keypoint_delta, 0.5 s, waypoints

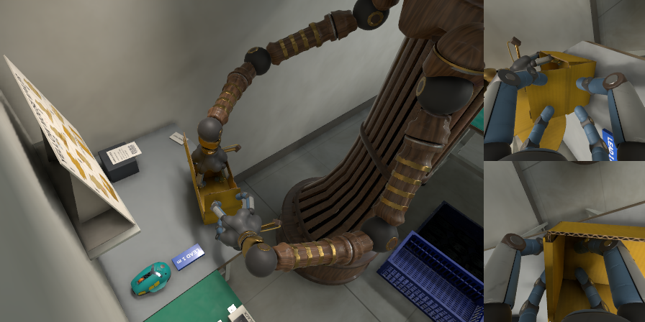R -72 987 788, -4 99 12, -43 10 -90, 67, tips 0 -45 179, 37 0 176, 0 42 174, -45 0 179. L 13 895 564, -29 51 81, 79 61 -10, 67, tips 0 44 179, 55 0 177, 0 -43 179, -43 0 179. Base. Camera 1808, 5 75 66, 100 -6 0

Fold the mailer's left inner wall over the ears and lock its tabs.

R501505500495500498498500507t500500499i504501503m500500500r500500500 L476479558522547435520579467t500500500i487499502m500500500r500500500 B500500500
